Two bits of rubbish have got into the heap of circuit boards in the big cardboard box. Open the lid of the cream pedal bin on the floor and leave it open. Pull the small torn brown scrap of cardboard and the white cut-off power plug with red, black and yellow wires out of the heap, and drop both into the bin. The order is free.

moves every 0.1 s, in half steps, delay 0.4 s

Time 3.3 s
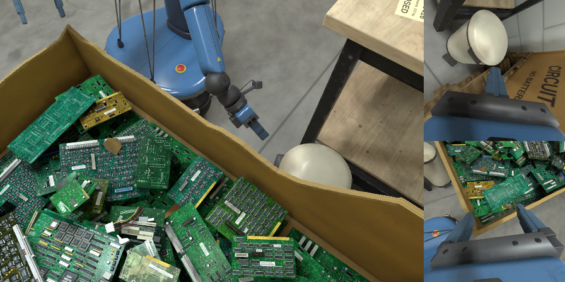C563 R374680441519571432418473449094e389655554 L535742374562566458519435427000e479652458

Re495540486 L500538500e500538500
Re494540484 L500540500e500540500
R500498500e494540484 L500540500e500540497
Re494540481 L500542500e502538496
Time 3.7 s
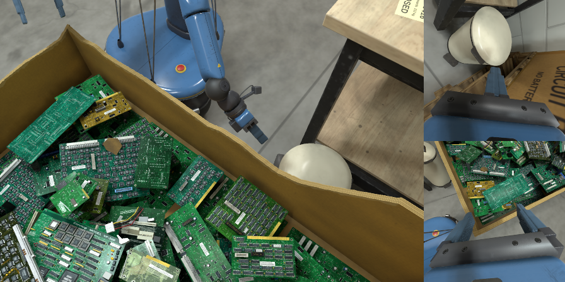C563 R374680441519571432418473449094e389662553 L535749374562566458519435427000e479659458

Re494540481 L500542500e502538496
Re492540480 L500544500e502538496
Re491540478 L500544500e502538496
Re492540477 L500544500e502538496
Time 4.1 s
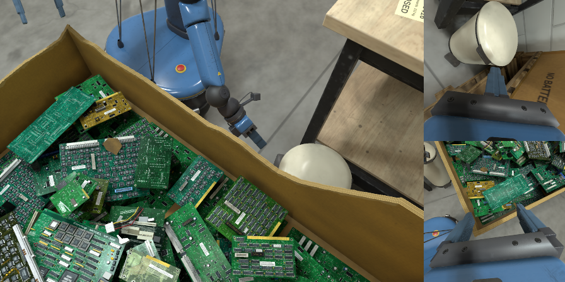C563 R374680441519571432418473449094e387671550 L535758374562566458519435427000e479667457

R500500500e491538476 L500542500e500540497
Re490538474 L500540500e500540500
Re490538474 L500538500e500540500
Re490536471 L500538500e499540501
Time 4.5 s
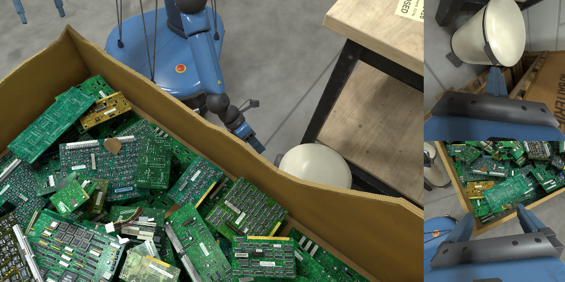C563 R374680441519571432418473449094e386680545 L535769374562566458519435427000e480676456

Re490536471 L500536500e498542504
R500500500e488536470 L500532500e497542508
Re488534470 L500528500e497544511
Re490528471 L499526501e498536507
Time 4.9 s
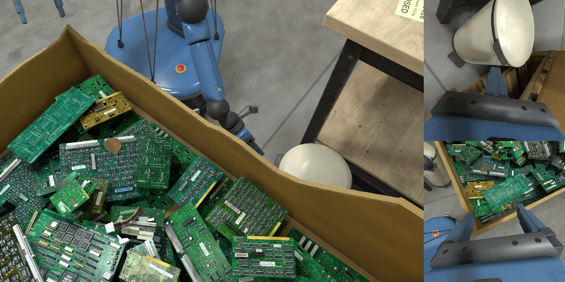C563 R374680441519571432418473449094e384688540 L535778374562566458519435427000e480685456

Re492520477 L500524500e499526501
Re494516484 L500520500e501520499
Re496514487 L500516500e500516500
R500502500 L500512500e500512500
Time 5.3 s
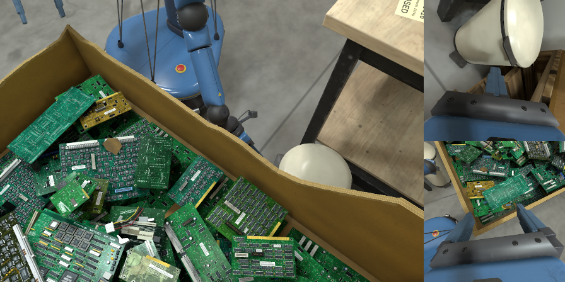C563 R374680441519571432418473449094e381696533 L535785374562566458519435427000e479694457

L500508500e501508499
hold
hold
L526498492
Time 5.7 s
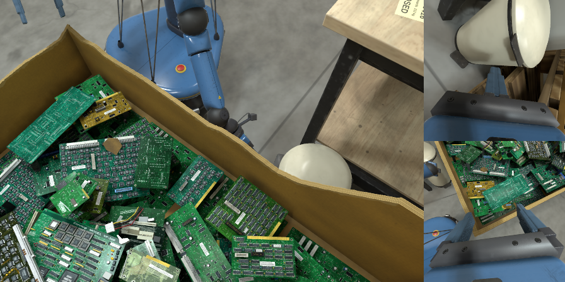C563 R374680441519571432418473449094e380700529 L535789374562566458519435427000e479699458

L550496484499500499500
L557492480
L552486482
L533474489499500499500
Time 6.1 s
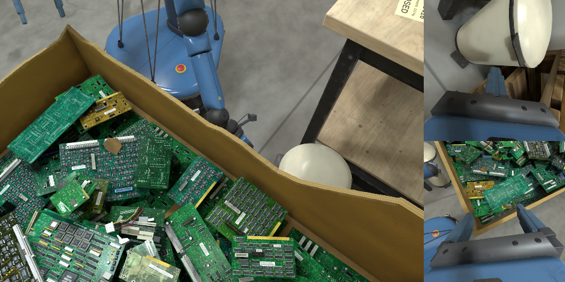C563 R374680441519571432418473449094e379701528 L535790374562566458519435427000e479700458

L514466495
L509462497
L509462497499498499500
L509460497
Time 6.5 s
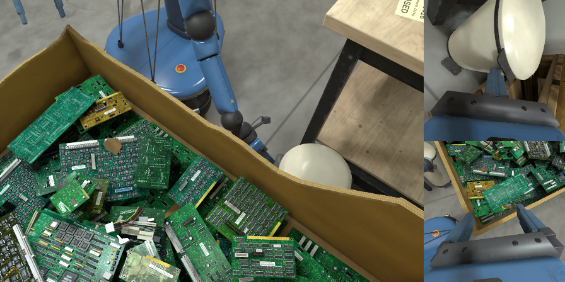C563 R374680441519571432419473449094e380701528 L547787370563565457518434427000e485697451

L509454495499498501500
L513442493496496504500
L520432492493492504500
L529422487490488504500
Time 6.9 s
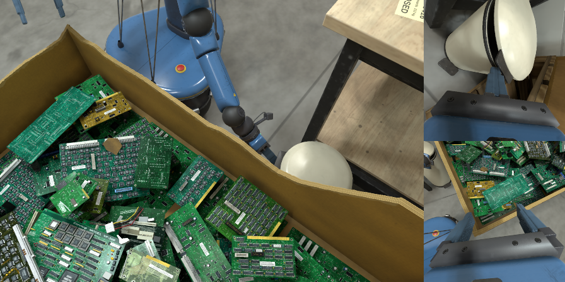C563 R374680441519571432418473449094e379701528 L548779370564564457519433428000e483699456

L539414483487486504500
L549412479487484504500
L556416475487484504500
L562420473486484502500
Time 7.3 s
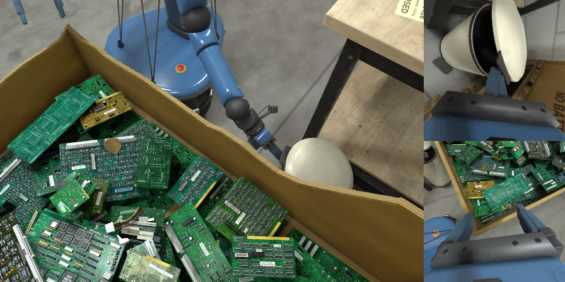C563 R374680441519571432418473449094e380701528 L551766368564564458524431431000e481701461

L569426472484484504500
L575432469484484504500
L579440468486484505500
L582450468487484504500
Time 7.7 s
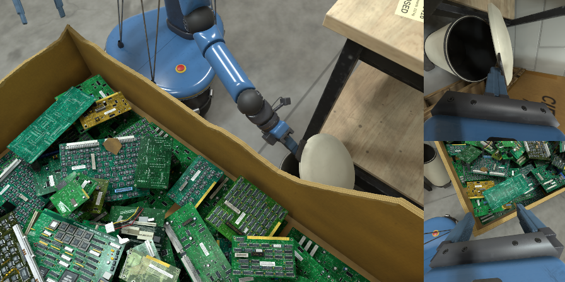C563 R374680441519571432418473449094e380701528 L562747363567562459533426442000e484700458

L580460469487486504500
L579470470487486504500
L575478472487486504500
L569484474489488502500
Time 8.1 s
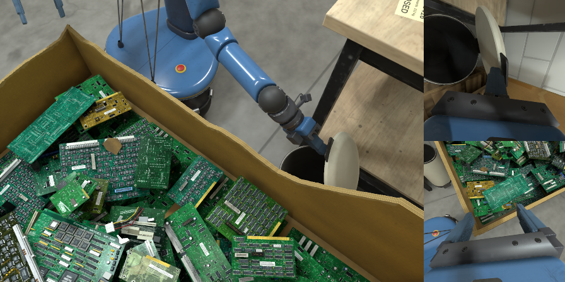C563 R374680441519571432418473449094e380701528 L578732356570559460541421455000e492695448

L562488475490492501500
L553494478493494501500
L545496480494494500500
L539500483496496501500
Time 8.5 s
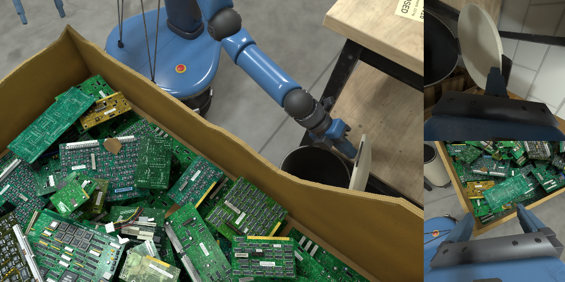C563 R374680441519571432419473449094e380701528 L595725350573557462547418468000e504685437

L533500486498498504500
L517500492
hold
hold
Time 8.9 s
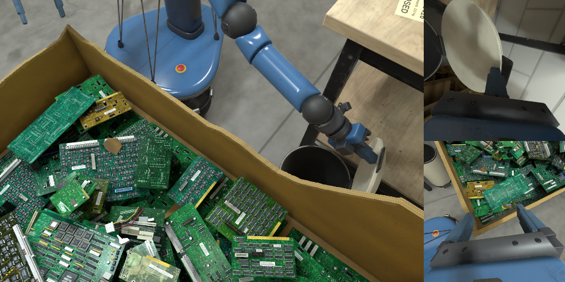C563 R374680441519571432418473449094e380701528 L607723345575554462548416475000e513674429

hold
hold
L480498508
L457498515
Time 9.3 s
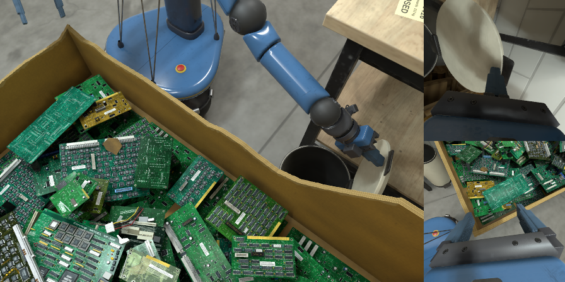C563 R374680441519571432418473449094e380701528 L610723343574556463550417475000e519665424

L444494519500498503510
L436484519495496507506
L427478516492490512507
L425472510488484519500
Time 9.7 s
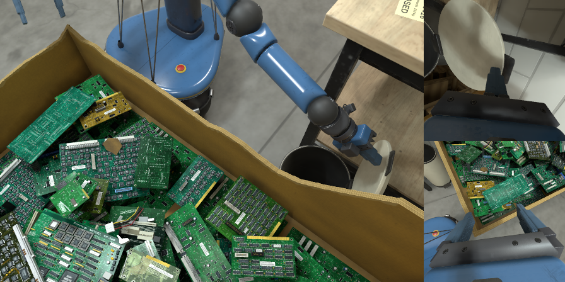C563 R374680441519571432419473449094e380701528 L607723345574556463550417475000e517669426

L425466504484482523500
L421462503482480525500
L418458503482480528507
L416458504482480528500
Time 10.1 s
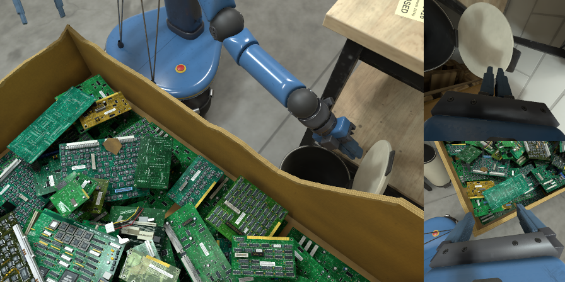C563 R374680441519571432418473449094e380701528 L592719348572560464557420481010e505683434

L416458504483478526503
L416460501483478526500
L415460500482480528504
L415462497482480528500
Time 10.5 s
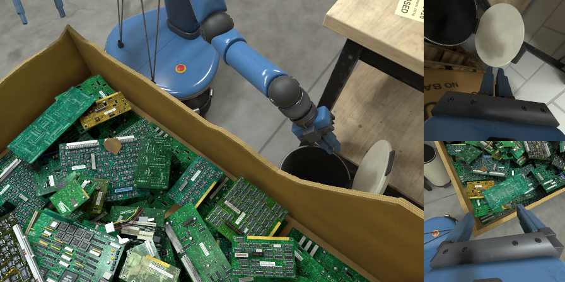C563 R374680441519571432418473449094e380701528 L574711349564568465573432501011e498687437

L415464494483480526503
L415466494483480526500
L414468490482480528503
L414470487483478529500
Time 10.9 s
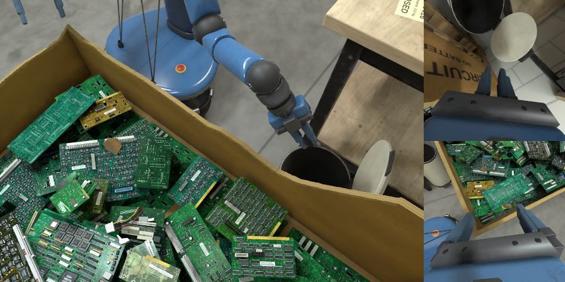C563 R374680441519571432418473449094e380701528 L555702349555576465583449522018e493689437

L411472484486480529504
L409474481489480529500
L406476478489480529504
L405480477489482529500
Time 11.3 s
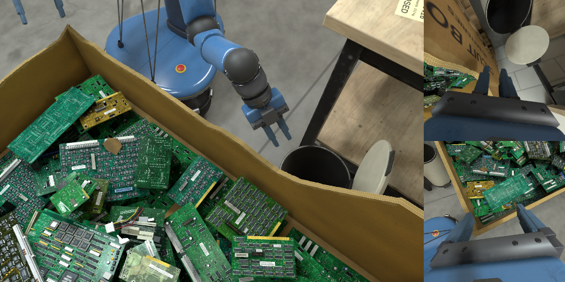C563 R374680441519571432418473449094e380701528 L536694348545581462587471540024e488689435

L406482472490482531503
L406484470489482532500
L405486468488482531504
L408488468489480529500
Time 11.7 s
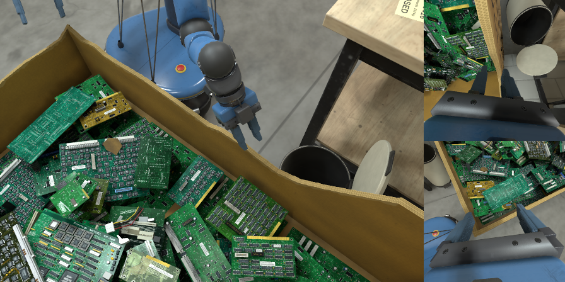C563 R374680441519571432418473449094e380701528 L515689343532586460583494555032e483687430

L412490470490480531500
L419488471490482531500
L426488476489482529505
L430488480489482529500
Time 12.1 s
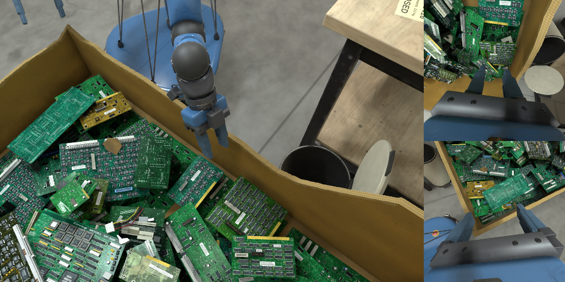C563 R374680441519571432418473449094e380701528 L494686336518588456573518566039e478684425

L434490482493480531500
L440490485500478530500
L445492491507478529500
L449494495510480529500
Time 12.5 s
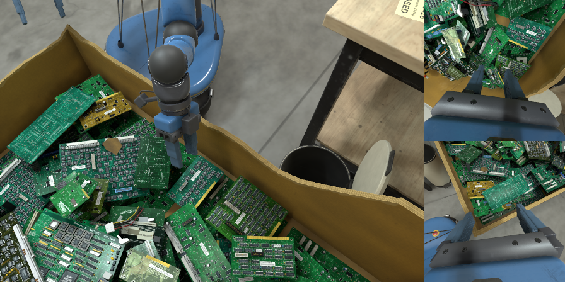C563 R374680441519571432418473449094e380701528 L477683330505587451556538573044e473682422

L455492498510480529503
L462494503512478527500
L467494503512478527500
L469494504509478527500
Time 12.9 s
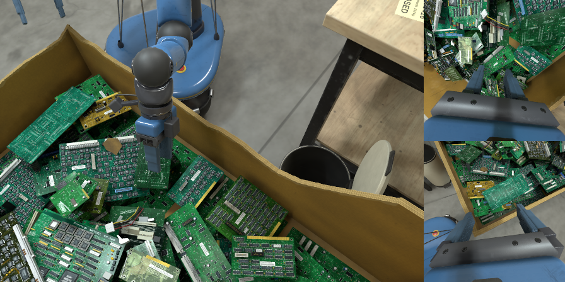C563 R374680441519571432418473449094e380701528 L463682327494588452533547582044e469679419

L470494503509478527500
L472494505510480526500
L474494505509482524500
L479494503508486520500
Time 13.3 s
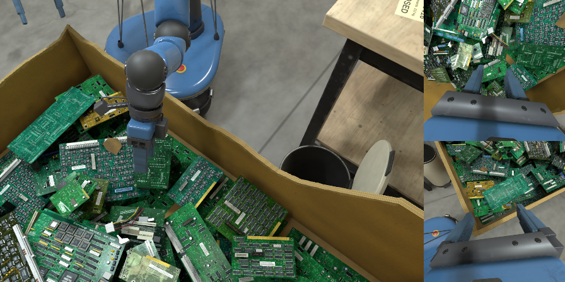C563 R374680441519571432418473449094e380701528 L455680328482589458509544589047e468676416

L486496502505490514500
hold
hold
L493514490500490503497
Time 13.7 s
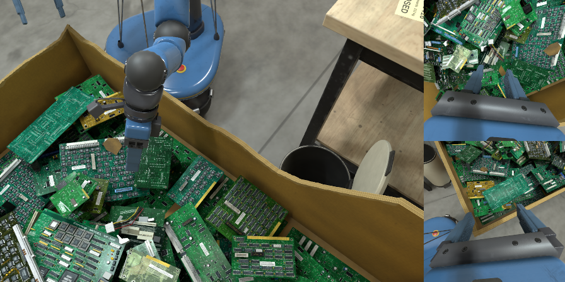C563 R374680441519571432418473449094e380701528 L449679328472587460487537592047e468676416

L488532481501480504500
L484548474503474506500
L480556470501470507500
L479560468501468507494
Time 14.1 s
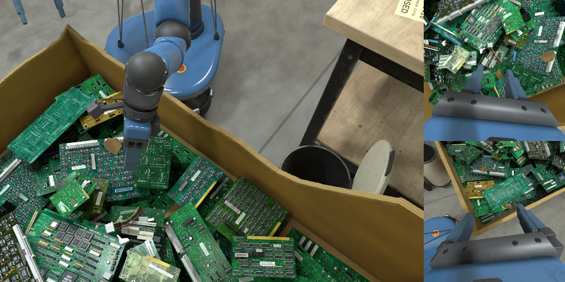C563 R374680441519571432418473449094e380701528 L447679328469586460481535592047e468675416

L479560468503466506492
L477560467503466506500
L477560467503466506500
L477562467506468503500
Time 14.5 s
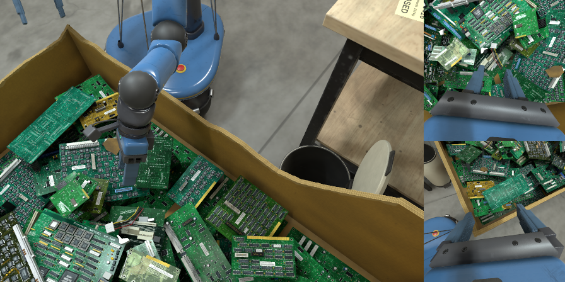C563 R374680441519571432418473449094e380701528 L443690322473586456461532586038e466677418

L479562468507470502500
L483552472506476500500
L487538480503482500500
L493518490
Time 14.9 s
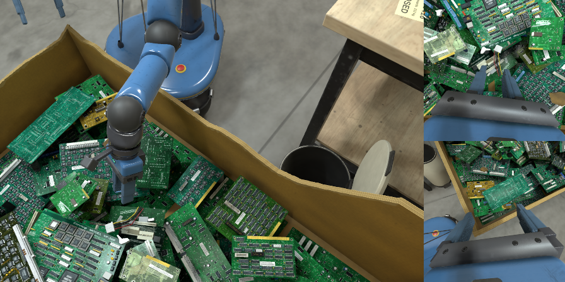C563 R374680441519571432418473449094e380701528 L438704315482586453439527574036e462677418

L497504497500498500500
hold
hold
L497528494496500501500
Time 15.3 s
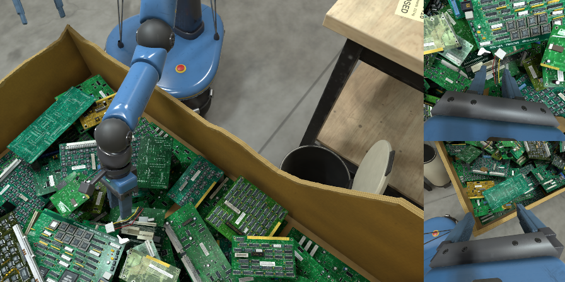C563 R374680441519571432418473449094e380701528 L435715309489588454427524564036e458672414

L495556488494500503500
L492564483494500503500
L492556477494500503500
L494542481
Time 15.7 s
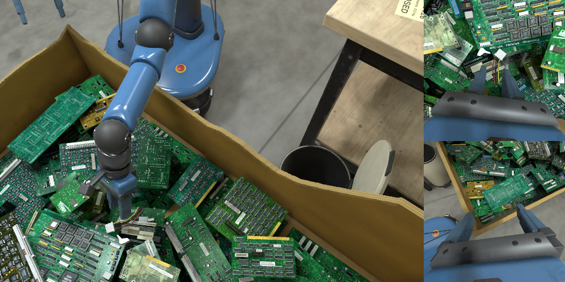C563 R374680441519571432418473449094e380701528 L435715309489588454427524564036e457672414

L496528487
L497514491
hold
hold
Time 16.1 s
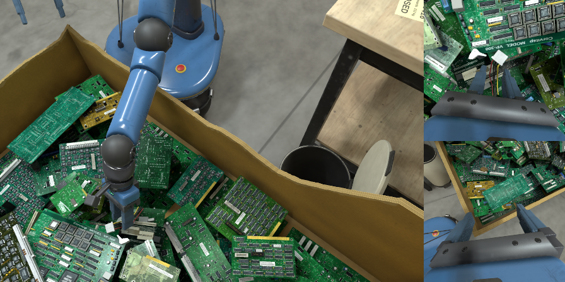C563 R374680441519571432418473449094e380701528 L433729305487586451426525563036e457669412

L501498501500500500464
hold
hold
hold
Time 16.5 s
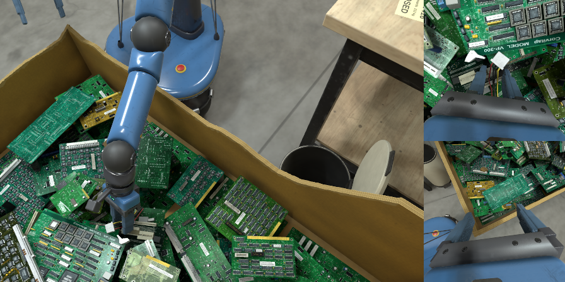C563 R374680441519571432418473449094e380701528 L433732303487586450426525563036e456665409

hold
hold
L500498500
L500486503
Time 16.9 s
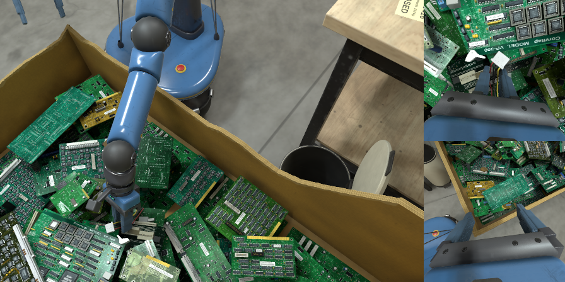C563 R374680441519571432418473449094e380701528 L433732303487586450426525563017e456666409

L501470504
L501456504
L501446507
L503438509
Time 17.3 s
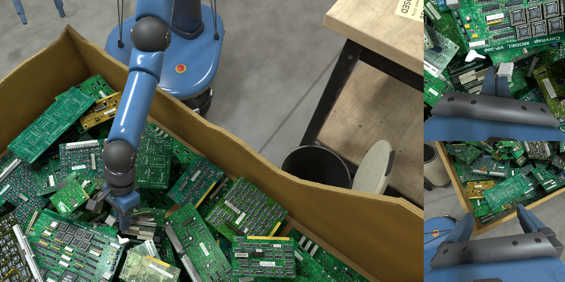C563 R374680441519571432418473449094e380701528 L433731303487586450426525563006e456666409

L501434507
L501442504
L501456504
L501476501
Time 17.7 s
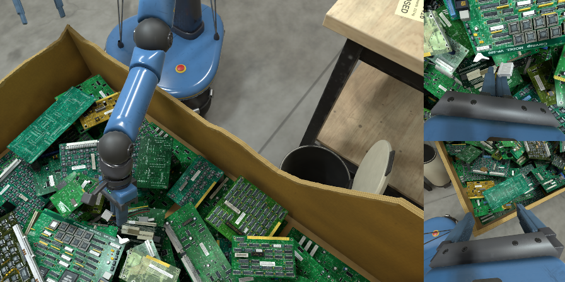C563 R374680441519571432418473449094e380701528 L433721305487586450426525563006e457669412

L500492500
L500498500
hold
L503496503499500499500
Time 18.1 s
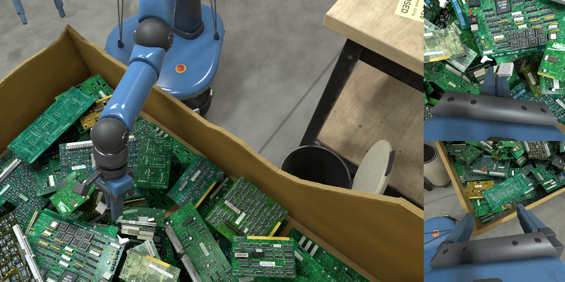C563 R374680441519571432418473449094e380701528 L433710306487586450426525563006e457670413

L521476514497502494500
L542456524497504491500
L558442533498506489500
L568438541495506486500
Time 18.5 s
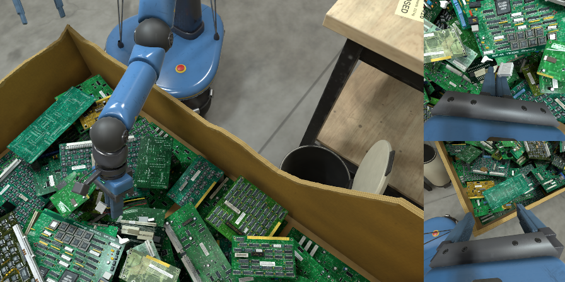C563 R374680441519571432418473449094e380701528 L433709306487586450426526563006e457670413

L575442545495506486500
L579448547496506484500
L585454547496506484500
L587462550498506486500
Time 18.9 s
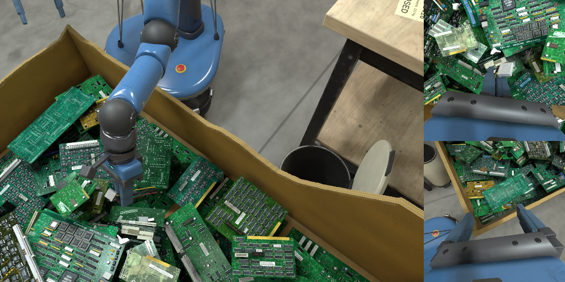C563 R374680441519571432418473449094e380701528 L443699312492585448431533564006e460675416

L589470552499504487500
L591478552500500489500
L594488552502498490500
L594498552503496489500
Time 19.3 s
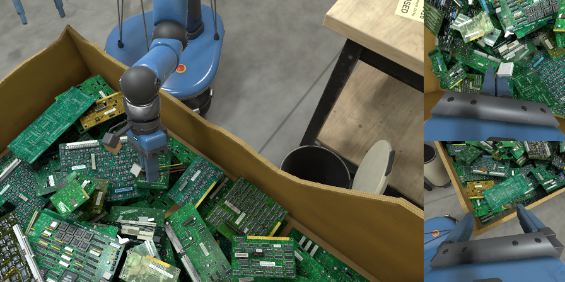C563 R374680441519571432418473449094e380701528 L461688322499584445438543566006e466681422

L594506552503494489500
L593512553503494492500
L594518552502496493500
L593522547502496493500
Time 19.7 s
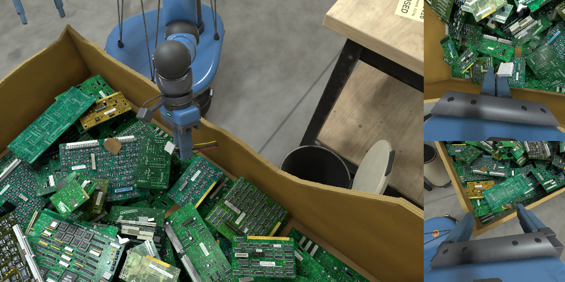C563 R374680441519571432418473449094e380701528 L481684334506583445442547566006e473685427

L590530545503496492500
L589536543502496490500
L589542540502494490500
L588548533503494492500
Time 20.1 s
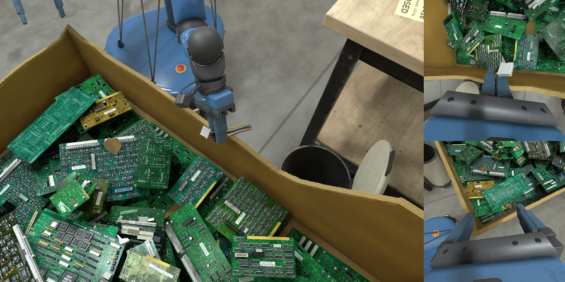C563 R374680441519571432418473449094e380701528 L502687346513584447443550565006e481690435

L584556529503498492500
L580564524503500492500
L577568519505500493500
L573574514507502493500
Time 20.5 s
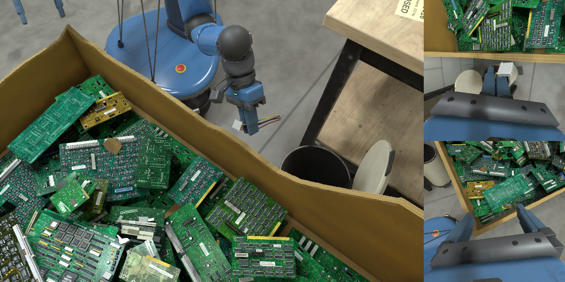C563 R374680441519571432418473449094e380701528 L522696355520584449444553564006e486694444

L566578510507502493500
L561582504506502495500
L558586498505504493500
L554588494505504493500
